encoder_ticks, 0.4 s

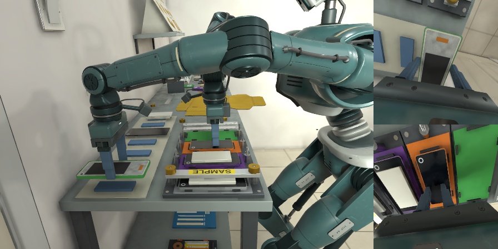R joints 115 -8 -115 90 -63 65 86, 369 103 37, 0 -1 -100, 0 -100 1, 25. L joints 107 29 -124 53 -62 79 17, 611 294 61, 1 -1 -100, 0 100 -1, 75. Torso joints 298. Base. Camera 382 808 343, 10 -94 -34, -99 -8 -7
3351,1956,739,3067,1337,2784,3024,25,3260,2377,632,2649,1345,2942,2236,75,298,0,0,2048

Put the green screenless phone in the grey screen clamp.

3397,2051,754,3081,1374,2842,2943,66,3373,2413,612,2914,1339,2910,2427,66,299,0,0,2048
